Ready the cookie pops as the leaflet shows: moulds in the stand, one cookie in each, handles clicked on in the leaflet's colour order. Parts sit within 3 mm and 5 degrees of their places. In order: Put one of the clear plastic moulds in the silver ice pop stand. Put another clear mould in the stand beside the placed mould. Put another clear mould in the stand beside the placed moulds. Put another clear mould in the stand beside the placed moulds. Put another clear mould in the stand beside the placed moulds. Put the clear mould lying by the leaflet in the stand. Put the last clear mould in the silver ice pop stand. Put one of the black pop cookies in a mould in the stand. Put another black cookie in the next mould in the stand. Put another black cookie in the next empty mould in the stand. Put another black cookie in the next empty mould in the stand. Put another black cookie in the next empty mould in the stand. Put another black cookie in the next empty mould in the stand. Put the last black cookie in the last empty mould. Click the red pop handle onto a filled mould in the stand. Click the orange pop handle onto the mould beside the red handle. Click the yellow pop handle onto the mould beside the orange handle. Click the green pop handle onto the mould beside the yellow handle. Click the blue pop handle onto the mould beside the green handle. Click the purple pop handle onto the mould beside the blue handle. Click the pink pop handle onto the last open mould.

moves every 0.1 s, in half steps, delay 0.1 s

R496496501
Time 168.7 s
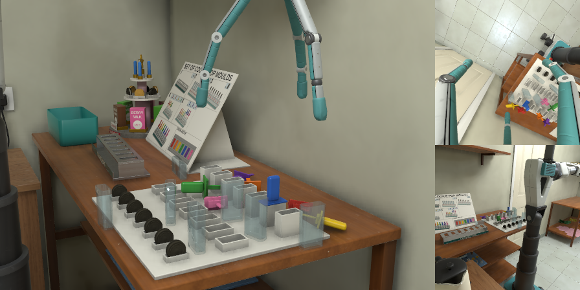C514 R518528420500600500452500588175t500404700i583548700m417548700e445467365

R494498501t500506500i495497500m505497500
R492498499t500512500i490494500m510494500
R491500497t500512500i490494500m510494500
Rt500511500i491495500m509495500
Rt500511500i490495500m510495500
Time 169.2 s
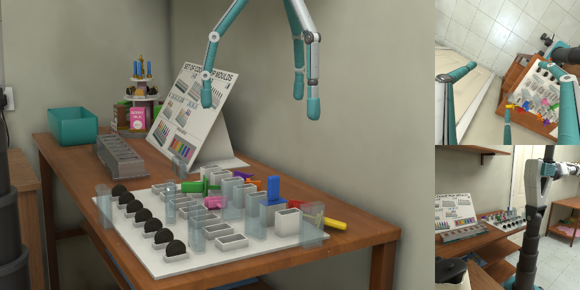C514 R518528419500600500452500588157t500415700i573542700m427542700e444467365

Rt500511500i491495500m509495500
Rt500511500i491495500m509495500
Rt500511500i491494500m509494500
Rt500511500i491494500m509494500
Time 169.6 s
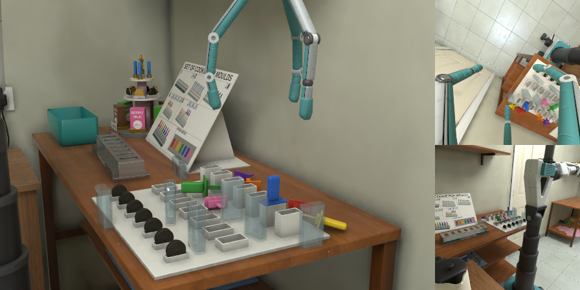C514 R518528419500600500452500588130t500430700i562536700m438536700e444467365

R496496503t500511500i490494500m510494500
R494494503t500511500i490495500m510495500
Rt500511500i490495500m510495500
Rt500512500i490494500m510494500
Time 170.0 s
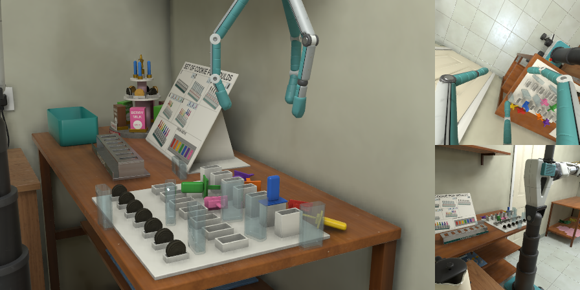C514 R517528419500600500452500588101t500444700i550529700m450529700e444467365

Rt500512500i490494500m510494500
Rt500512500i490494500m510494500
Rt500512500i489494500m511494500
R496496503t500505500i489494500m511494500
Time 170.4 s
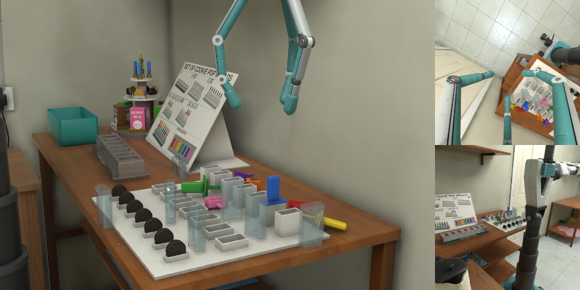C514 R517528419500600500452500588071t500460700i537521700m463521700e444466365

Rt500506500i495497500m505497500
R496498503i495497500m505497500
Rt500511498i489493497m511493497e496488499
Rt500501500i498499500m502499500e496478499
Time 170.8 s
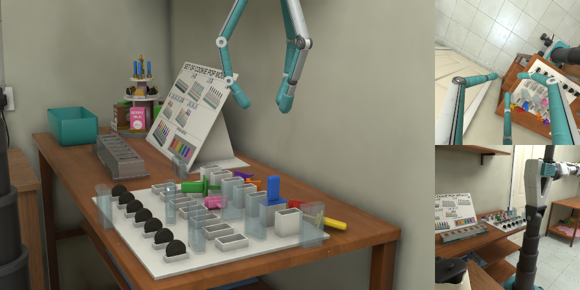C514 R517528419500600500452500588051t500469700i528516700m472516700e444466365

Rt500499500e493464497
Re493458497
Re491452497
Re494454499
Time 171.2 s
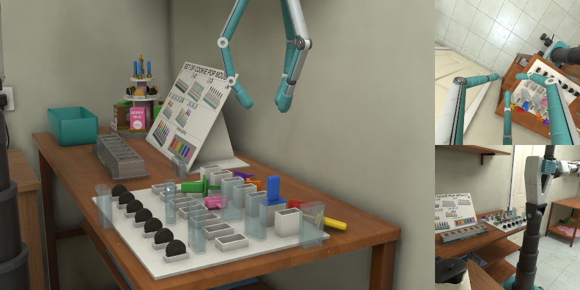C514 R517528419500600500452500588046t500471699i525515700m475515700e443462365

Re496458499
Re496464499
Re496472499
R496496501
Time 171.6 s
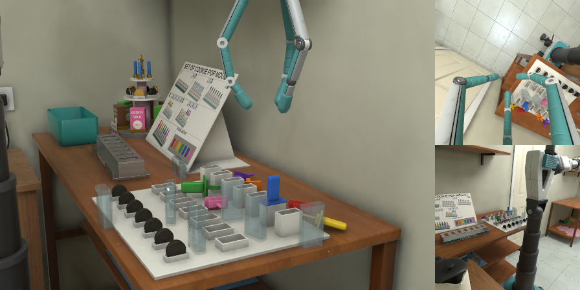C514 R517528419500600500452500588046t500471699i525515700m475515700e443454365

hold
hold
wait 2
R496500499498500498500
R494504489496500499500
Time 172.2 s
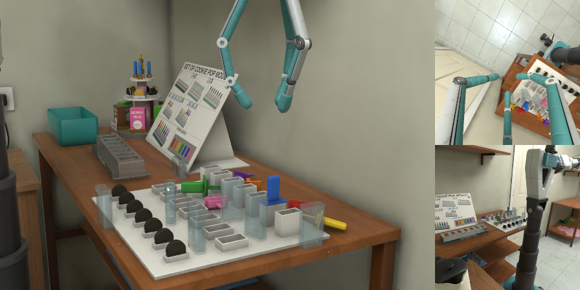C514 R517528419500600500452500588046t500471699i525515700m475515700e443452365

R492512477492500499500
R488516464488500498500
R483524450484498499500e481496493
R477528437479498497500e472496491
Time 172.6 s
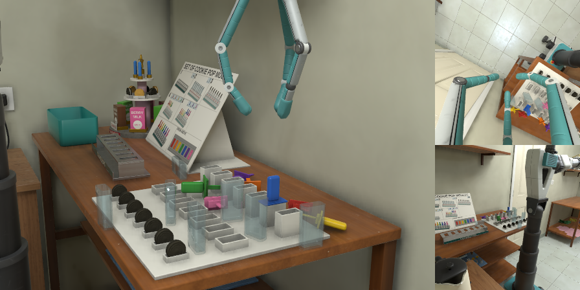C514 R516530415501600496452504588046t500471699i525515700m475515700e441451364

R474532427475496498500e470492491
R466536417471496497500e462488490
R458536410467494497500e460488491
R449536403467492499500e456488491
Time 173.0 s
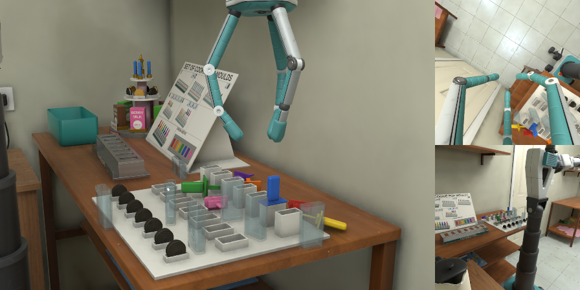C514 R513536402502598482451517585046t500471699i525515700m475515700e436450363

R441536400465490500500e452486492
R432534398464488502500e446486491
R425532401464486502500e440484492
R419530406467484499500e430484494
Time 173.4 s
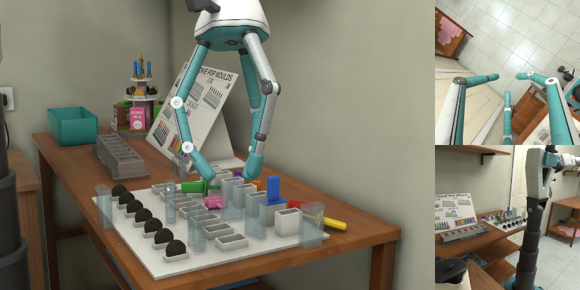C514 R504542383504593462446534577046t500471699i525515700m475515700e427448361

R422528420471480497500e424480495
R437524440480474489500e419478499
R464520468491470481500
R500512498505466471500e422470507
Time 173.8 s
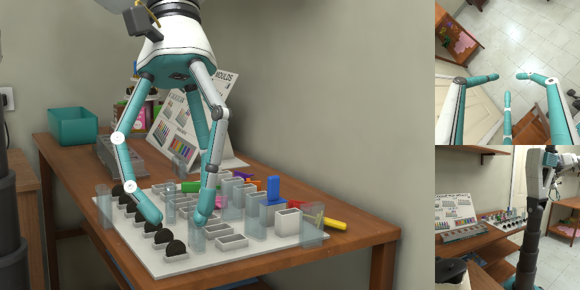C514 R491547366511584447439547563046t500471699i526515700m475515700e414444360

R531500525516462463500e431468512
R553484548523460458500e435468513
R566470566529460457500e445470513
R570456579535462456500e452474514
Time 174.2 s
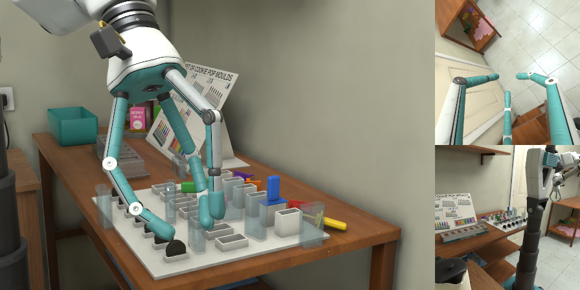C514 R496548369538582458437557553046t500471699i526515700m474515700e402438361

R570442590539464455500e456476514
R559434600546468458500e458480513
R544430606551470463500e462486513
R526436605555474475500e465492510
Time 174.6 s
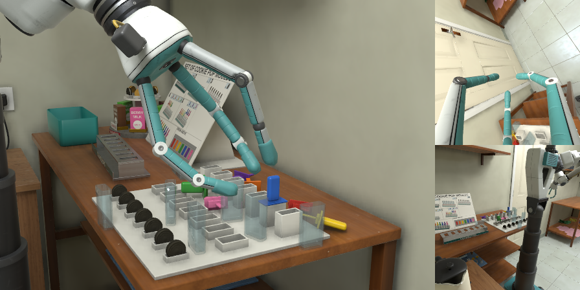C514 R510539385565575487441561553046t500471699i526515700m474515700e394433364

R502450599553476487500e469498507
R482468586549480500500e472504505
R463486571543484513500e476508502
R448504553537488524500
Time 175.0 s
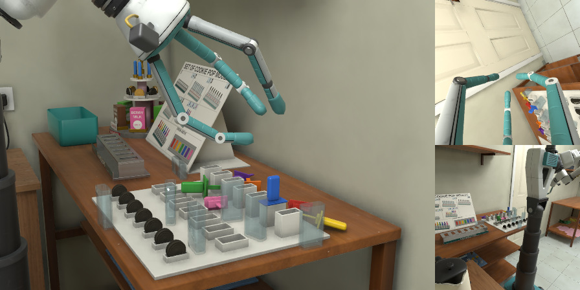C514 R512530405572567518439549562046t500471699i526515700m474515700e388431366

R435522533528492534500e480510501
R426532517523498539500e480512501
R418540498514502544500e484510501
R413546480506508548500e486508500
